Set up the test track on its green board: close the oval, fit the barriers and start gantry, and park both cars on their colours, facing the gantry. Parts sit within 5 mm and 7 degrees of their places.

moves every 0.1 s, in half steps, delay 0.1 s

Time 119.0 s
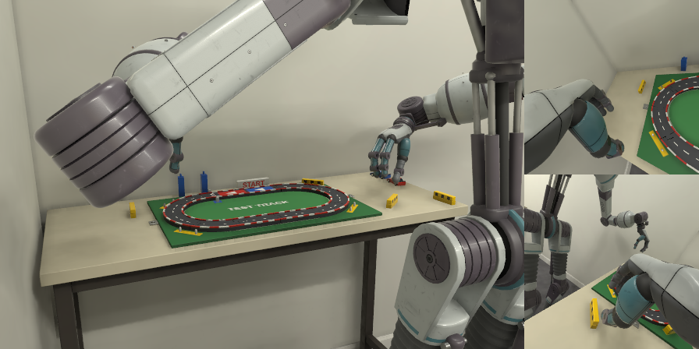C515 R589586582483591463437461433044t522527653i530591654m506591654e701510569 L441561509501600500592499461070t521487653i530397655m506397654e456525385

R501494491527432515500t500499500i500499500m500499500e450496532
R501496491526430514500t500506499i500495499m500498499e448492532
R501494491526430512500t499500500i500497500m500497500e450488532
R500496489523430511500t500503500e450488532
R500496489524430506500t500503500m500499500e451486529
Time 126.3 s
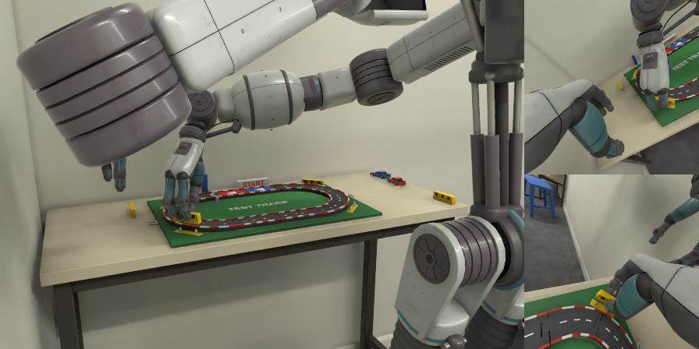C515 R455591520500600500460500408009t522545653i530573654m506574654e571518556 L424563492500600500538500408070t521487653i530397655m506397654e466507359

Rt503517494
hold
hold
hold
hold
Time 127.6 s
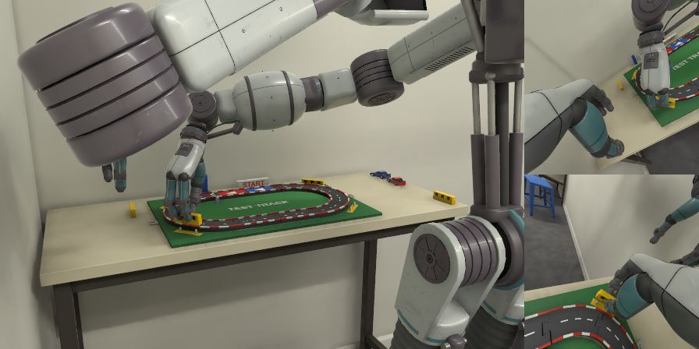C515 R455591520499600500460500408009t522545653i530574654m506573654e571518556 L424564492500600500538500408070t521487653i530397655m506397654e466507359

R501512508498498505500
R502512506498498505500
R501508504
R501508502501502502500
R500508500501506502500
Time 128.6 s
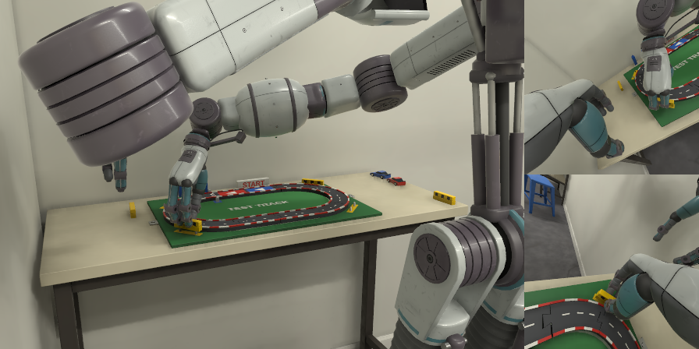C515 R455595521495600498465497406009t523545653i530574654m506573654e572521554 L424564492500600500538500408070t521487653i530397655m506397654e466507359

R500504500500510500500
hold
hold
R500502500
hold
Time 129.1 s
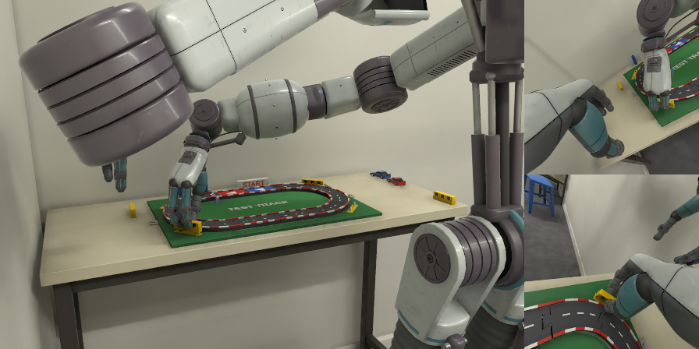C515 R455596521495600498461497408009t523545653i530574654m506573654e573522555 L424564492500600500538500408070t521487653i530397655m506397654e466507359

hold
hold
Rt501508498i499494499m500496499
R500498500t500499500i500499500m500499500
Ri500501500m500501500
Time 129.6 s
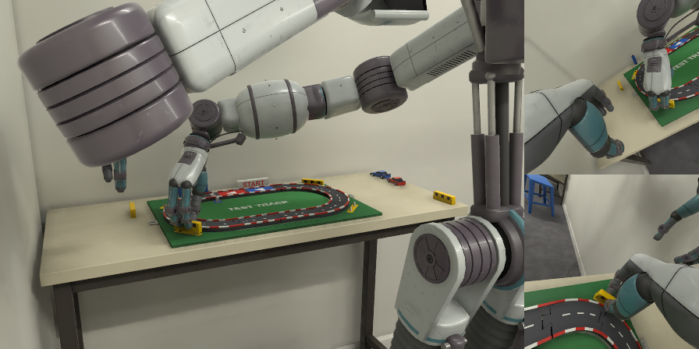C515 R455596521495600498461497408010t522543653i530574655m506574655e573522555 L424564492500600500538500408070t521487653i530397655m506397654e466507359

hold
Rt500500499i500501500m500501500
R501496502t500499500i500501500m500501500
R501482502t500495500i500505500m500505500
R502468506501502497500t500494500i500507499m500505499e502478516
R506472517502502495500i500505500m500504500e500472517
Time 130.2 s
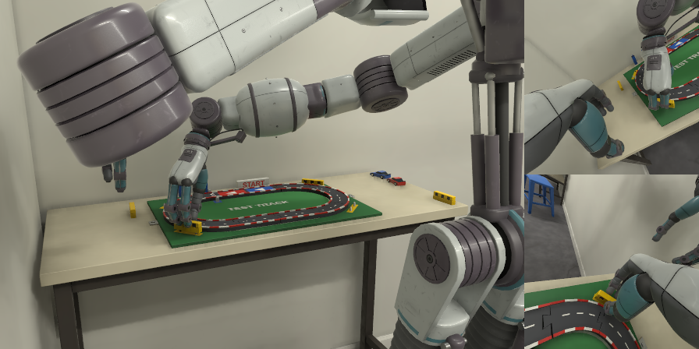C515 R455593522496600499461497408021t522538653i530580654m506579654e573520557 L424564492500600500538500408070t521487653i530397655m506397654e466507359

R512488527504502492500t499497500i500501500
R511510524504502492500
R504520511
R501522502
R500524500i500500501
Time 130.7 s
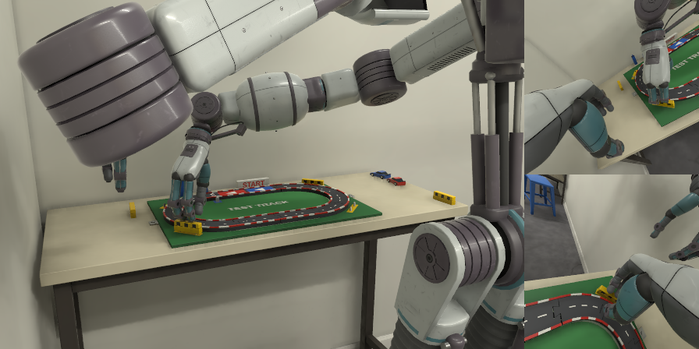C515 R457594526500600501459501409025t521536653i530580654m506580654e573518558 L424564492500600500538500408070t521487653i530397655m506397654e466507359

hold
hold
R501516504m500501500
Ri500503501
Ri500504501
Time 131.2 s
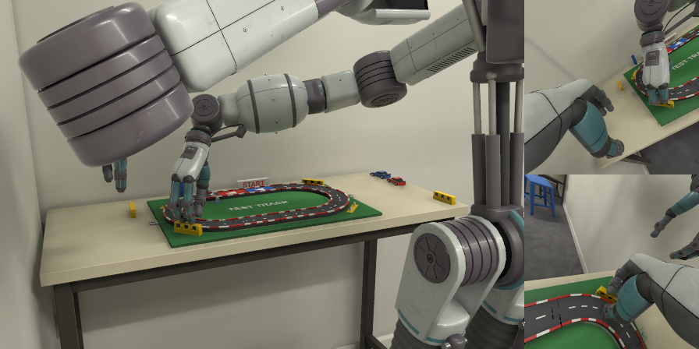C515 R457594525500600499459499409024t521535653i530578654m506581654e573519557 L425564492500600500538500408070t521487653i530397655m506397654e466507359

hold
Ri500505502
Rm500501501
Ri500505502
R501506504 L497502510500496500500t500494500i500504500m500503500
R503488503i500506502m500499500 L493508526500486500500t500491500i500507500m500507500
R517468506502502499500t500497500i500509501m500502499 L488514549500470500500t500489500i500510500m500510500
R544450515502506499500i500504500m500502500 L484520572500456500500t500489500i500510500m500511500
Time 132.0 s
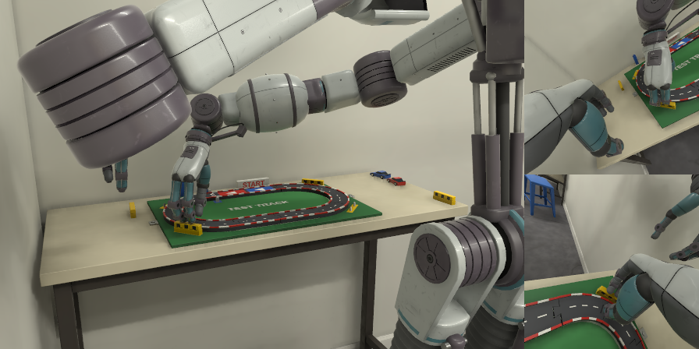C515 R458592526500600500459500409027t521535653i530584656m506581655e575518559 L424565495500600500544499410058t521481653i530402655m506401654e464510363

R569454525500508500500i500499499m500502500e576482566 L484522583500450500500t500490500i500511500m500510500e440520580
R579474528500508500500i500497499 L486522582501452502500t500492500i500505500m500510500e435506584
R578492526498508501500i500497499 L486520576501454502500t500498500i500505500m500505500e443510583
R572498522498508501500 L485520570501456502500t500498500i500504500m500503500e454522588
R569500519497508499500 L487520562500460500500i500502500e463528589
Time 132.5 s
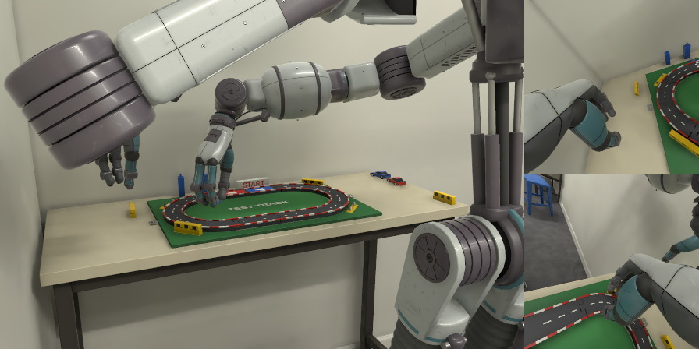C515 R475584532499600501453501412030t521533653i530584655m506583655e595516573 L420570514501600500576499435034t522469653i530414655m506415654e450514384

R565500520499508498500 L486518561499462503500t500492499i500505499m500503500e473536587
R564498523499508498500 L488516560501462502500t500499500i500501500m500501500
R563500521499508498500 L488518560500462500500t500496499i500504499m500502499
R565502520497508499500 L488520560500462500500t500503500i500498500m500499500e510574596
R566500522498508501500 L489518562498464501500e521582603
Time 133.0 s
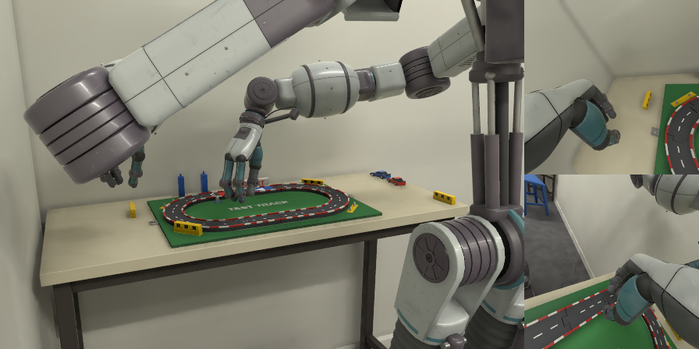C515 R491584537500600501447501415030t521533653i530583655m506583655e613516579 L417575529501600500593499465026t522465653i530419654m506418654e447527406

R573500524500508500500 L489522568498460501500i500498501
R581500527500508500500 L486522578499454503500
R590500530499510498500e596492517 L485526585499448503500
R600502533497512499500e608490515 L484534589499446503500
R607500535499512498500e617488510 L485542587498448501500
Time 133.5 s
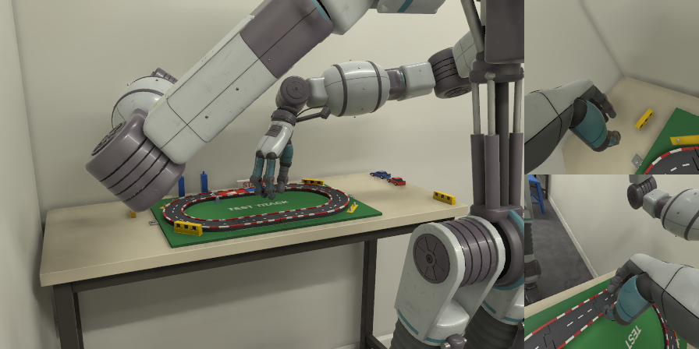C515 R511584543500600501440501420030t521533653i530583655m506583655e637515584 L413580548500600500600500504031t522468653i530417655m506417654e455545440

R611500535500512500500e622488501 L488550571498458501500
R611498535500512500500e623484497 L492552548501470502500
R611500535497514499500e622482491 L495548521501484502500
R611500533497514499500e620482485 L500540504
R609498534499512498500e618478479 L499520498
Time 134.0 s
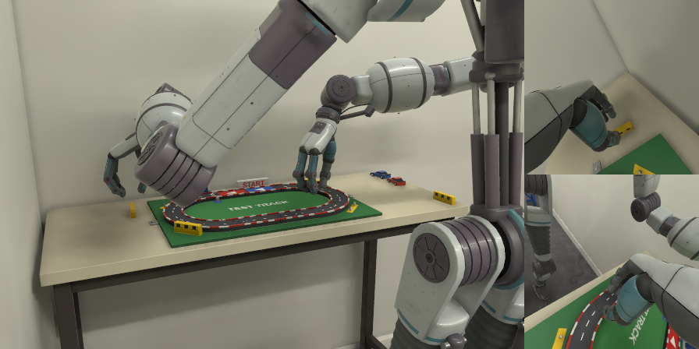C515 R540584552500600501431500427030t521533653i530583655m506583655e668511582 L411591562500600500595500531031t522468653i530417655m506417654e462550459

R610500536499512498500e616474474 L501510497
R610500538499512498500e614472468
R612500537500514500500e612470462
R611500535500514500500e609468459
R611500535499512498500e603464455
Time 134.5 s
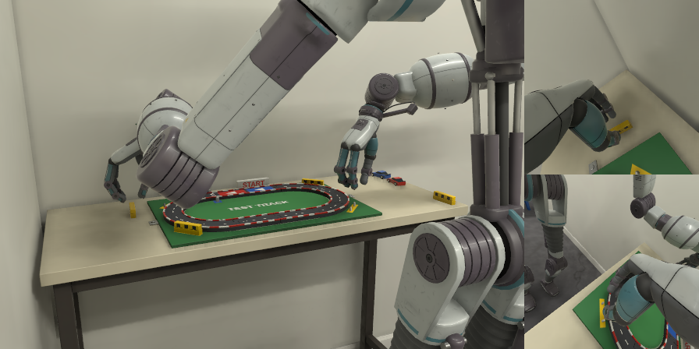C515 R568584561499600501423500436030t521533653i530583655m506583655e698504574 L411593562500600500595500531031t522468653i530417655m506417654e462550458

R610500536499512498500e597462451
R610498536500512500500e594460448
R611502535499514498500e590460445
R612502537499514498500e583460443
R610496538500512500500e576456442
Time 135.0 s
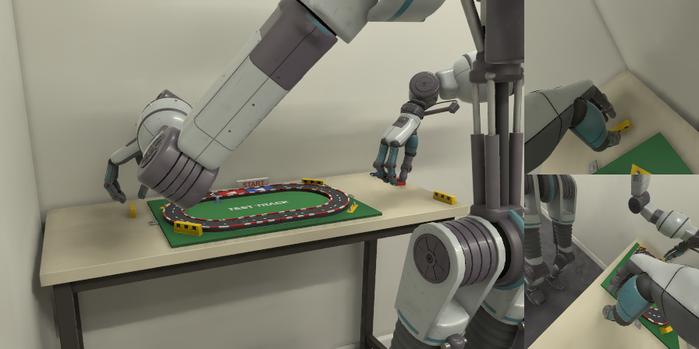C515 R596584570500600501417500445030t521533653i530583655m506583655e721494560 L411594561500600500595500531031t522468653i530417655m506417654e462550458

R610500536500512500500
R610506536499512498500
R602512534499512498500
R585524528499510498500
R561536520500508500500
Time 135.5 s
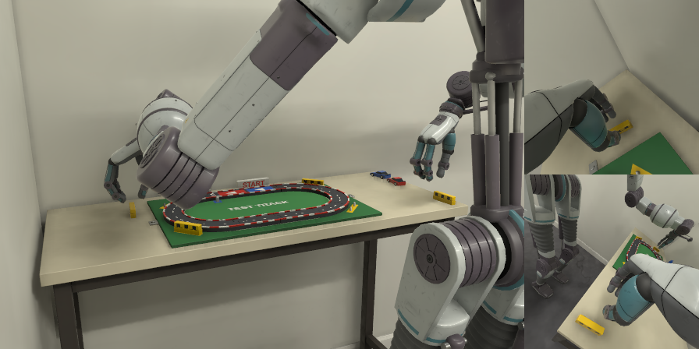C515 R623585579500600501411500454030t521533653i530583655m506583655e736485546 L411593562500600500595500531031t522468653i530417655m506417654e462550458

R534542511
R513536506
R500520500 L498500501
L498500501500498500500
hold
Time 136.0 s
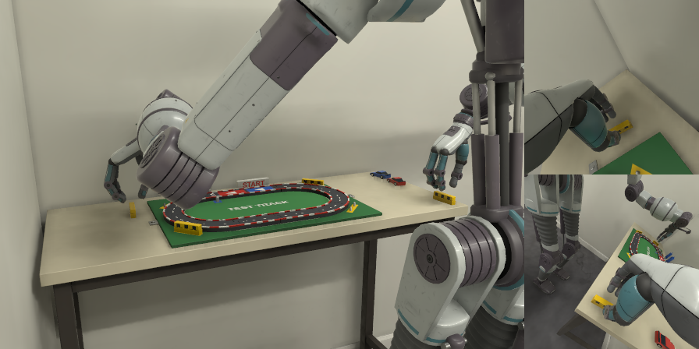C515 R630593581500600501410500456030t521533653i530583655m506583655e737486545 L411593562500600500595500531031t522468653i530417655m506417654e462550458

hold
hold
hold
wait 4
L500502500
hold
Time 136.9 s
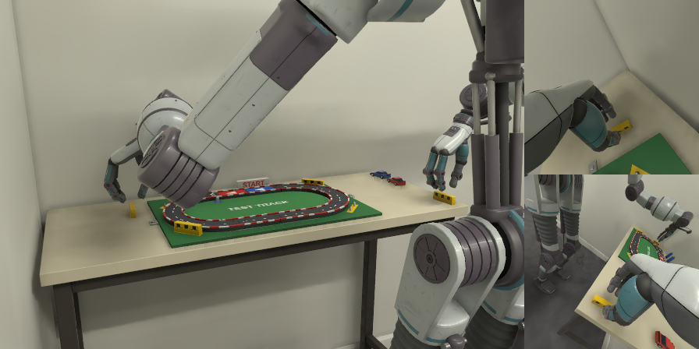C515 R630592581500600501410500456030t521533653i530583655m506583655e737486545 L411593562500600500595500532031t522468653i530417655m506417654e462550459

hold
hold
R500514500 L499512498
R501526502499502498500 L499526498
R500534500 L499536498
R499530503i500498500m500498500e491508510 L501530502501500502500t500499501i500502500m500501501
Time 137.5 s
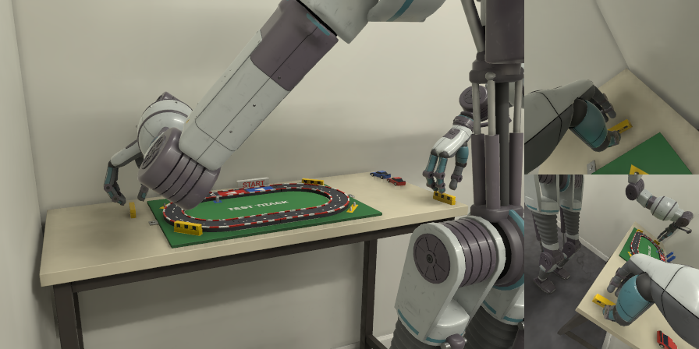C515 R630596581501600501410501457030t521533653i530583655m506583655e736488546 L411597561500600500595500532031t522468653i530417655m506417654e464551458

R498520501t500504501i500495500m500495500 L498520501t500496501i500506500m500505501
R500508500i500495500m500495500 Lt500495500m500505500
Rt500504500i500495500m500495500 L499502498t500494500i500506500m500506500
Rt500506500i500495500m500495500 Lt500495500i500506500m500506500
Ri500495500m500495500 Lt500496500i500506500m500506500
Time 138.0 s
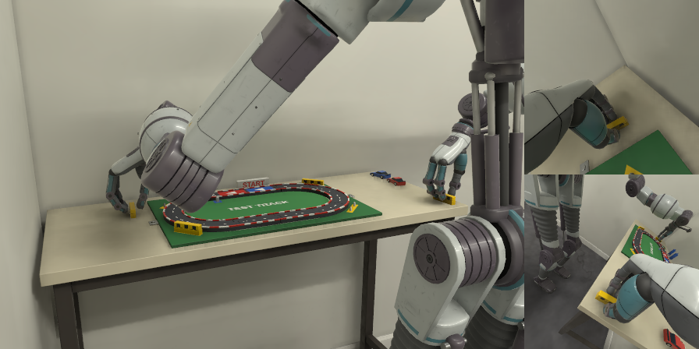C515 R630599581501600501410501457020t521537653i530577655m506577655e735489547 L410600561499600500595501532018t522462653i530424655m506423655e464552458

Rt500505500i500495500m500495500 Lt500495500i500506500m500506500
Rt500505500i500495500m500495500 Lt500498500i500507500m500506500
R498498501t500501500i500499500m500499500 L501496502t500496499i500503499m500502499
R498482501t500508497i500495498m500498498 L503482501500502500500t501488496i500507496m500503497
R493464498500502500500t501515495i500491497m500496498 L507464506500508500500t501480493i500510495m500504496
